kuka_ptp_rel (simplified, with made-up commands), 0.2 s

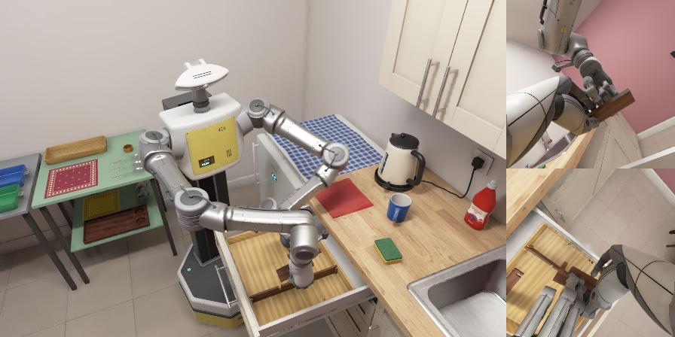R joints 88 22 -75 59 99 -92 62, 683 0 997, -72 11 -68, 68 -11 -73, 23, tips 15 24 122, 17 77 123, 7 48 68, -11 46 60. L joints 69 39 -100 111 -24 -89 115, 675 32 1004, 78 -4 -63, -63 5 -78, 3, tips 17 -39 134, 26 -59 135, 6 -59 135, -11 -44 68. Torso joints 744. Base. Camera 1227 -428 1955, -69 38 -61, 52 85 -6

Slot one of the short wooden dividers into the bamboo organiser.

R: PTP_REL {A1 0.57, A2 -0.85, A3 0.25, A4 -2.59, A5 0.05, A6 -0.66, A7 -1.54}
R: GRIP(25.4)
R: SET_thumb({thumb_x -0.1, thumb_y -2.3, thumb_z 0.0})
R: SET_index({index_x -0.1, index_y 0.9, index_z 0.1})
L: GRIP(0.3)
L: SET_index({index_x -0.4, index_y 1.4, index_z -0.2})
L: SET_middle({middle_x 0.3, middle_y 1.0, middle_z -0.1})
L: SET_ring({ring_x 0.0, ring_y 0.0, ring_z -1.1})
